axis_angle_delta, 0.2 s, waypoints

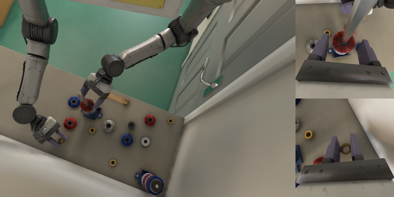R 394 -213 48, 45 71 -54, 84 -54 0, 25. L 229 -112 142, 71 -46 -54, -54 -84 0, 67. Base. Camera 459 55 841, -36 9 -93, -9 99 13

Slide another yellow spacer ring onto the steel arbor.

right position: -0.5 2.6 3.6; rotation: -0.01 0.00 1.00 1.8; gripper: 2.3
left position: -2.8 2.2 1.0; rotation: 0.21 0.04 -0.98 0.3
base: 0.0 0.0 0.0
